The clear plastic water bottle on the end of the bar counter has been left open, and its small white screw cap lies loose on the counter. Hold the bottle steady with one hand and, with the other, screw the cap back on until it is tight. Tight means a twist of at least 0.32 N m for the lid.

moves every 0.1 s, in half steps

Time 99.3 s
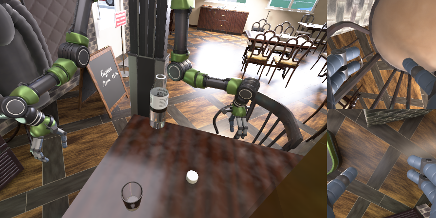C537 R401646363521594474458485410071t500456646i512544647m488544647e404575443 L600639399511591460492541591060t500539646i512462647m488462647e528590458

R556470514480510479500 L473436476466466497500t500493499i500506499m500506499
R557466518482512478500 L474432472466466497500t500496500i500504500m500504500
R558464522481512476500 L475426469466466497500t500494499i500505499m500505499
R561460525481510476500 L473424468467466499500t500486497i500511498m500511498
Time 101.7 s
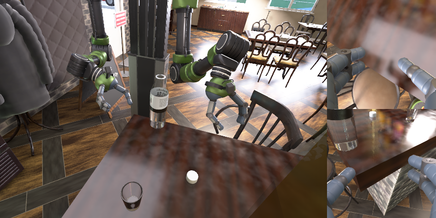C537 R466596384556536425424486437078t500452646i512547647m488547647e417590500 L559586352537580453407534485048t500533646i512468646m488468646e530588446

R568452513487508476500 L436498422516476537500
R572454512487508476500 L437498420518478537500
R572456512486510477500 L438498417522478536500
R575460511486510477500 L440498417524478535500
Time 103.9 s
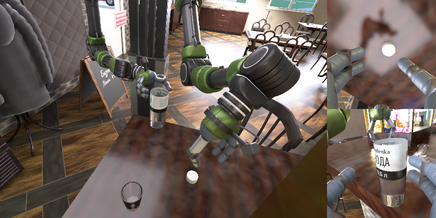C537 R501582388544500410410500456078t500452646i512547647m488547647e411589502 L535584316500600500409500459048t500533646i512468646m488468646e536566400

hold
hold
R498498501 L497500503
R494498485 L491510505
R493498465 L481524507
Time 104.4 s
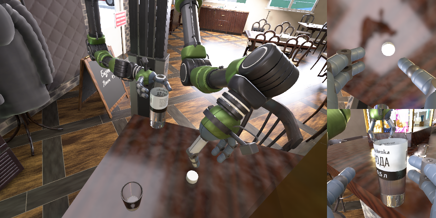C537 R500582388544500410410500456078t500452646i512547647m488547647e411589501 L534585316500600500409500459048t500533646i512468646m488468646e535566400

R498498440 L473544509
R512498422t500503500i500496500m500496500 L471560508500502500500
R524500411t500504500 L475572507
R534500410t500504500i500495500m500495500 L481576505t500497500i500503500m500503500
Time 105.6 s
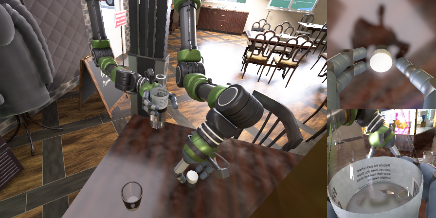C537 R508582362544500410410500456051t500465646i512533647m488533647e425589480 L529606318500600500408500460042t500530645i512471647m488471647e532572407

Rt500506500i500495500m500495500 Li500505500m500505500
Rt500506500i500494500m500494500 Lt500495500i500505500m500505500
R499498502t500506500i500494500m500494500 Lt500495500i500505500m500505500
Rt500506500i500494500m500494500 Lt500495500i500505500m500505500
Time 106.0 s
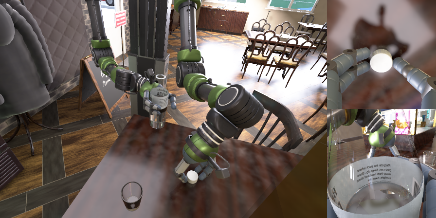C537 R508582362544500410410500456038t500472646i512527647m488527647e425589480 L529606318500600500408500460031t500525645i512476647m488476647e532572407

Rt500506500i500494500m500494500 Lt500496500i500505500m500505500
Rt500506500i500494500m500494500 Lt500495500i500505500m500505500
Rt500506500i500494500m500494500 L499498502t500501500i500501500m500502500
Rt500506500i500494500m500494500 Lt500492497i500506498m500506498
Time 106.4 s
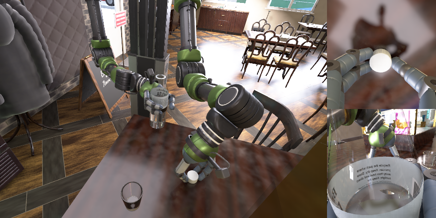C537 R508582362544500410410500456024t500479646i512520647m488520647e425589480 L529606318500600500408500460025t500522646i512479647m488480647e532572407

Rt500503500i500494500m500494500 Lt500484493i500512495m500512495
Rt500500499i500494500m500494500 Lt500477490i500517493m500517493
Ri500494500m500494500
Rt500505499i500497499m500497499 Lt500480492i500517494
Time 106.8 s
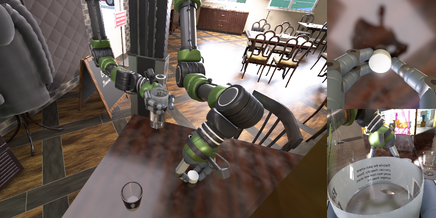C537 R508582362544500410410500456015t500481645i512513647m488513647e425589480 L529606317500600500408500460021t500519644i512481646m488481646e532572407

Rt500514495i500493496m500493496 Lm500517494
Rt500521491i500488494m500488494
Rt500519491i500487494m500487494
Rt500512495i500489496m500489496
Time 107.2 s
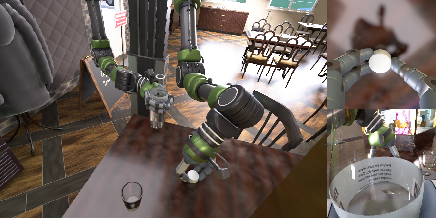C537 R508582362544500410410500456000t500494640i512505643m488505643e425589480 L529606317500600500408500460021t500519644i512481646m488481646e532572407

R496494501t500508497 L497488503
R496488499t500509497 L497472503
R490484486 L492446502499498498500
R483482469 L488422501499494498500
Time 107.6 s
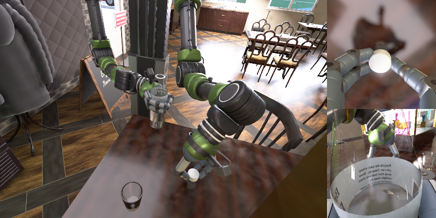C537 R507581361544500410410500456000t500495641i512503642m488503642e425589479 L529602317500600500408500460021t500519644i512481646m488481646e532571406

R471484448 L480404501500488500500
R464488429500502500500 L473396501500486500500
R456488414 L467394499500484500500
R454492407502504499500 L462398498500484500500
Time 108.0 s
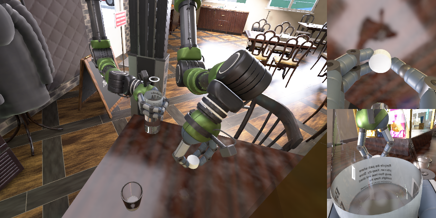C537 R502579350543499410410500457000t500495641i512503643m488503643e427587472 L525586317500600500411500454021t500519644i512481646m488481646e531569402

R452494405 L456400497500484500500
R452496405502504499500 L452402498500484500500
R452496407501504502500 L448402498500484500500
R452496405501504502500 L444404499500482500500
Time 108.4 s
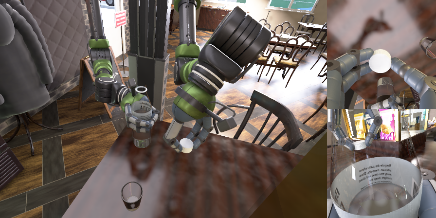C537 R494579334541500409409500459000t500495641i512503643m488503643e428584460 L518570316500600500416500445021t500519644i512481646m488481646e528564397

R452496405 L439408498500480500500
R452498405502504499500 L433412497500480500500
R452498405 L429418496500478500500
R452500405500504500500 L420424497500476500500
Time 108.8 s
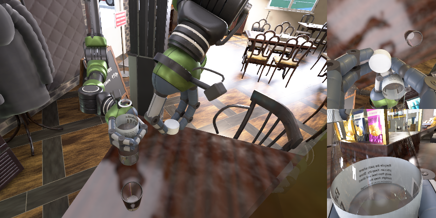C537 R487579317540500408408500460000t500495641i512503643m488503643e428577446 L507555315500600501423501436021t500519644i512481646m488481646e522557390

R454500413501504502500 L414436494498474501500
R461502425 L405448492498470501500
R469504446 L401466493498470501500
R478506464502502499500 L395482493500472500500
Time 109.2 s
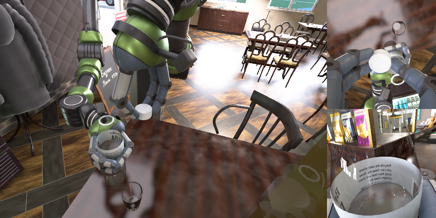C537 R480580303538500408408500462000t500495641i512503643m488503643e427569434 L492546313500600500435500424021t500519644i512481646m488481646e512552387

R487508481 L401496493499476498500
R494508491 L412502495499480498500
R498506499 L433504497498486499500
L452502498498492501500
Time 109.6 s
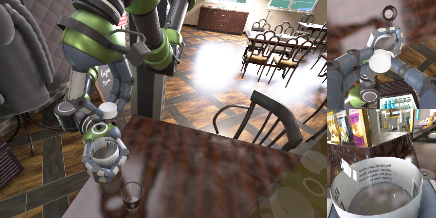C537 R478582300538500407407500462000t500495641i512503643m488503643e427566430 L477546312501600500445501417021t500519644i512481646m488481646e503550387

L469500502498496501500
L484500502
hold
Lt500481493m500517493
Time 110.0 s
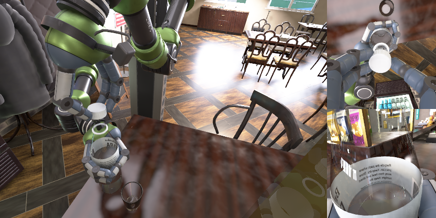C537 R478582300538500407407500462000t500495641i512503643m488503643e427566430 L474547311501600500446500416021t500519644i512481646m488481646e501549388

hold
hold
L499500502
Ri500492497m500493497 L499504502
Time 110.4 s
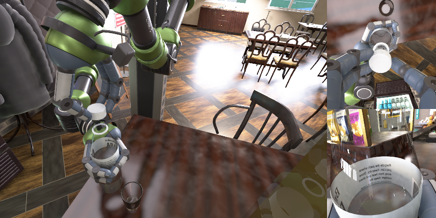C537 R478582300538500407407500462000t500495641i512503643m488503643e427566430 L473547311501600500446500416021t500520644i512481646m488481646e501549388

L497510503
L497512503
L497514503
L499512502
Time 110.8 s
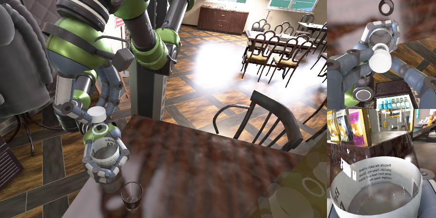C537 R478582300538500407407500462000t500495641i512503643m488503642e427566430 L473549311501600500446500416021t500520644i512481646m488481646e501550389

L499514502
L499512504
L499514504
L499512504
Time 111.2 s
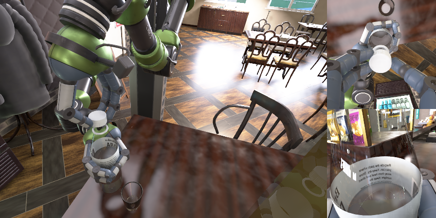C537 R478582300538500407407500462000t500495641i512503643m488503642e427566430 L473552311501600500446500416021t500520644i512481646m488481646e501552389

L499512502
L499512502
L499514502
L499514502
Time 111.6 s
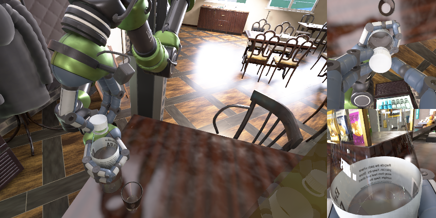C537 R478582300538501407407500462000t500495641i512503643m488503642e427566430 L473554311501600500446500416021t500520644i512481646m488481646e501553390

hold
R499496502500500500500 L499498502
hold
hold
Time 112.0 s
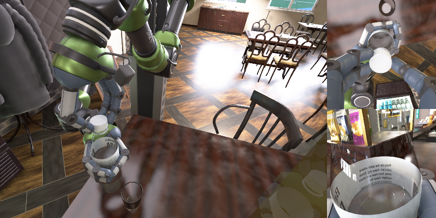C537 R478582300538501407407500462000t500494641i512503643m488503642e427566430 L473554311501600500446500416021t500520645i512481646m488482646e501553390

hold
hold
hold
L497498505500514500500
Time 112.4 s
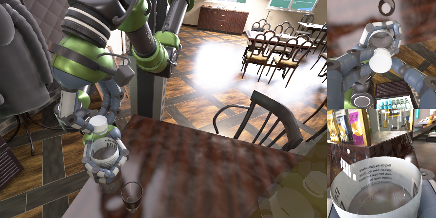C537 R478582300538501407407500462000t500494641i512503643m488503642e427566430 L473554311501600500446500416021t500520645i512481646m488482646e501553390

L497498505500530500500
L497498505500550500500t500479492i500517493
L499500504500564500500
L499500504501572502500
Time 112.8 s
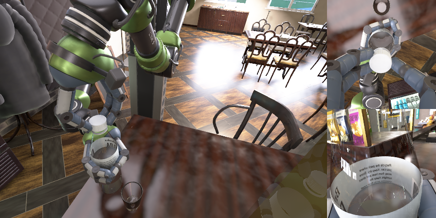C537 R478582300538500407407501462000t500495641i512503643m488503642e427566430 L473554311501600500428501430021t500520645i512481646m488482646e503552389

L499500504501576502500
L497500505501576502500
L497500505500576500500
L497500505500570500500
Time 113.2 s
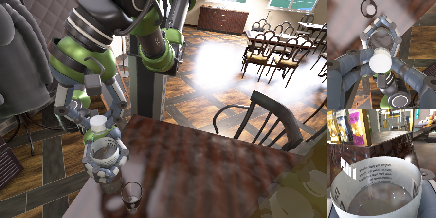C537 R478582300538500407407501462000t500495641i512503643m488503642e427566430 L473554312501600500405501468021t500520645i512481646m488482646e505549386

L497500505500560500500t500484494i500513496m500513496
L497500505501546502500t500495499i500505499m500504499
L497500505501532502500t500501500i500499500m500499500
R499498504 L499500504501520502500t500502500i500498500m500498500
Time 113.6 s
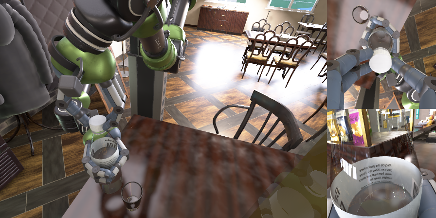C537 R478582300538500407407501462000t500494641i512503643m488503642e427566430 L473554312500600499400500497024t500521645i512480646m488480646e506546384

L499500504500506500500t500503500i500497500m500497500
L499500504496482499500t500504500i500497500m500497500
L499500502492458500500t500503500m500497500
L497498503485430498500
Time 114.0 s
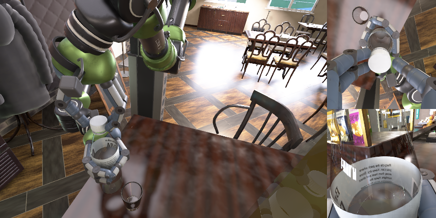C537 R478582300538500407407501462000t500494641i512503643m488503642e427566430 L473555312501600498400500492031t500525645i512476646m488477646e506547385

Ri500492496m500492497 L497496503480408495500i500499500
L495496505479396491500t500501500i500498500m500498500
L495498503478392489500t500502500
L495498503482400486500
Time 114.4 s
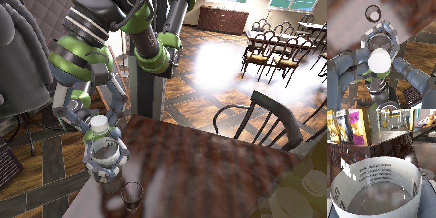C537 R478582300538501407407500462000t500494641i512502642m488502643e427566430 L473555312508599490420500440034t500526645i512475646m488475646e502555392

L496498501486412485500t500497500i500504500m500503500
L498496501491432488500
L499496502493452489500m500504500
L499496502494472493500t500496500i500504500m500504500
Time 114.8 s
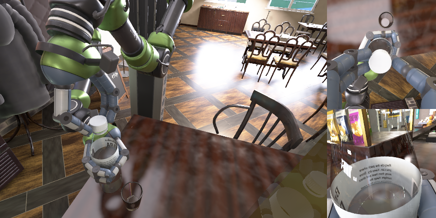C537 R478582300538500407407500462000t500494641i512502642m488502643e427566430 L473554311520598490453500412029t500524645i512478646m488478646e495555394

L499498504i500504500
Lt500496500i500499500m500504500
Lt500497499i500503499m500503499
Lt500488496i500510497m500509497
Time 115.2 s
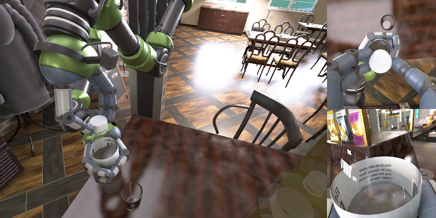C537 R478582300538501407407500462000t500494641i512502642m488502643e427566430 L473554311522597489458499409026t500522645i512478647m488479646e494555395

Lt500482492i500516494m500515494
Lt500486494i500512496m500511496
Lt500486495i500513496m500512497
L501498504
hold
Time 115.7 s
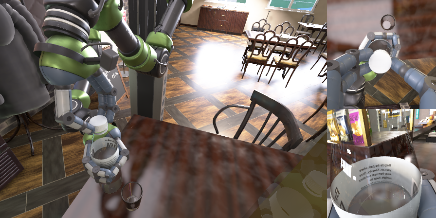C537 R478582300538501407407500462000t500494641i512502642m488502643e427566430 L473555311522597489458500409022t500520644i512480646m488480646e494555395

hold
hold
L499498504500516500500
L499498504500532500500
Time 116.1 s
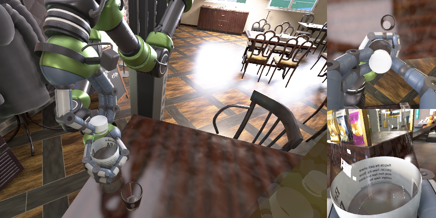C537 R478582300538501407407500462000t500494641i512502642m488502643e427566430 L473555311522597489456500410022t500520644i512480646m488481646e495556395

L500498506500554500500
L500498506500568500500
L500498506500578500500
L502498506500580500500
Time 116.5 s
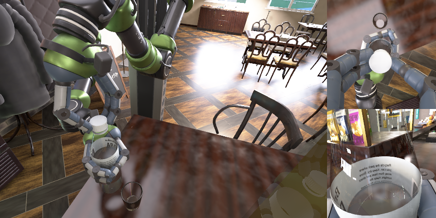C537 R478582300537500407407500463000t500494641i512502642m488502643e427566430 L473555312517597483428500431022t500520644i512480646m488481646e499557395

L502500508500582500500t500485495i500514496m500512496
L502500506501580502500t500486495i500513496m500511496
L500498506501582502500t500485495m500512496
L500498506501580502500i500514495
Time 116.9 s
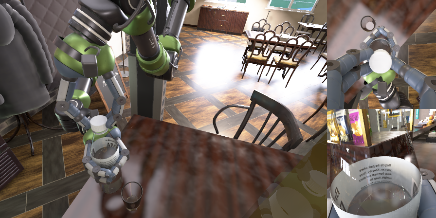C537 R478582300537500407407500463000t500494641i512502642m488502643e427566430 L473555312507597477404500471022t500520644i512480646m488481646e504557393

L502500506500574500500t500486495i500513495m500511496
L502500506500564500500t500489497i500510497m500508498
L501498504500550500500t500496499i500503499m500503499
L499498504500536500500t500501500i500499500m500499500
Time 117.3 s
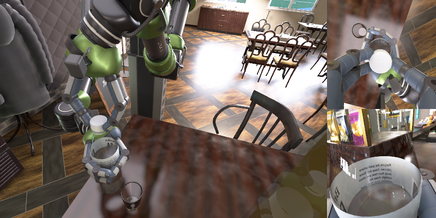C537 R478582300537500407407500463000t500494641i512502642m488502643e427566430 L473555312498597476400500510023t500521645i512480646m488481646e507555390

Lt500502500i500498500m500498500
L499500504500506500500t500503500i500497500m500497500
L497500503500484500500t500504500i500497500m500496500
L497498503500464500500t500502500i500497500
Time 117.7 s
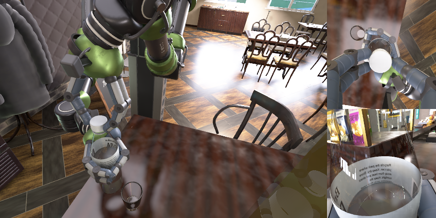C537 R478582300538501407407500462000t500494641i512502642m488502643e427566430 L474555312496597476401500516030t500524645i512477647m488477646e507554390

L496498501500438500500
L496496501500418500500i500498500m500498500
L494498500500406500500t500501500
L496496499498400501500t500502500
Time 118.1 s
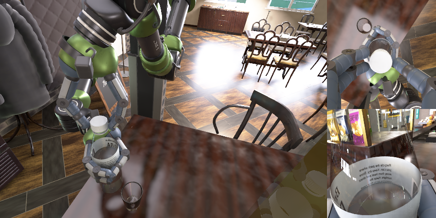C537 R478582300538501407407500462000t500494641i512502642m488502643e427566430 L473555312506597477403500475033t500525645i512474647m488475646e504557393

L496498499498400499500m500499500
L498498499498402499500
L496498499498410499500
Rt500509497m500492496 L498496501498422501500t500497501i500504500m500503501
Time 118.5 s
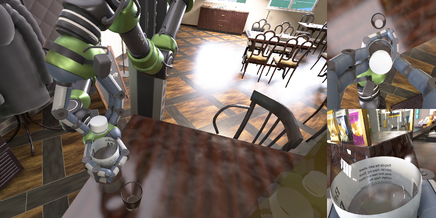C537 R478582300537501407407500463000t500494641i512502642m488502643e427566430 L473555311518597484432500427036t500527645i512474647m488474646e498557395

L498496501498438501500t500496501i500505500m500504501
L501496502498456501500t500496500i500505500m500505500
L499498502499474498500t500495500i500505500m500506500
Lt500494500i500505500m500506500
